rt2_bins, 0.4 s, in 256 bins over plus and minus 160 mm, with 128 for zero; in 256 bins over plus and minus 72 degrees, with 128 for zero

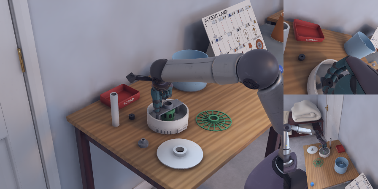R 554 116 97, -1 0 -100, 69 -72 -1, 15, tips 16 31 124, 24 61 125, 6 63 125, -10 40 58, -21 39 53. Base. Camera -273 967 867, 63 -59 -52, -69 -72 -2

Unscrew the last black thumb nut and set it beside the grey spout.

0 127 128 127 129 128 188 254 127 129 127 128 128 128 128 128 128 128 129 127 128 129 127 128 128 128
